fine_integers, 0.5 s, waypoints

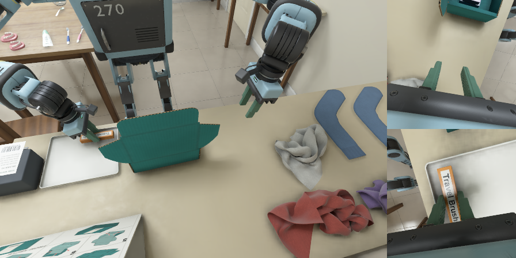R 387 -191 25, 1 26 -97, 100 -2 0, 25. L 518 305 193, -2 -17 -99, -100 1 2, 40. Base. Camera 869 43 627, -57 16 -80, 24 97 2
38676,-19079,2521,-21046,-20637,-2802,2498,51819,30538,19338,21129,-21313,1585,4008,0,0,0

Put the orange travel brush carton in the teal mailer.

40012,-16118,11760,-24068,-17486,-3251,2205,51814,30540,19351,21130,-21315,1588,4008,4,7,-1
